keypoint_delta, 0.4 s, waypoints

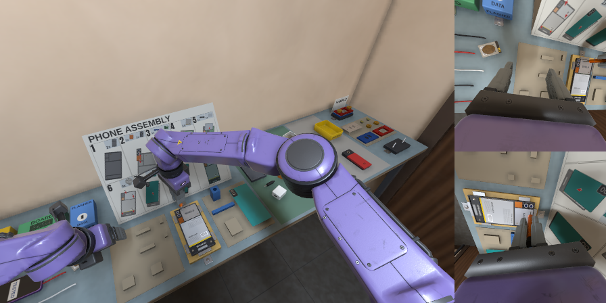R -152 557 411, 0 100 0, -71 0 71, 11. L -309 541 261, -8 87 48, 89 -15 43, 70. Base. Camera 1450, 0 66 75, 100 0 0

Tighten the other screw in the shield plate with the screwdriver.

R499502503474500503527500498 L500500501500500499500501499 B500500500
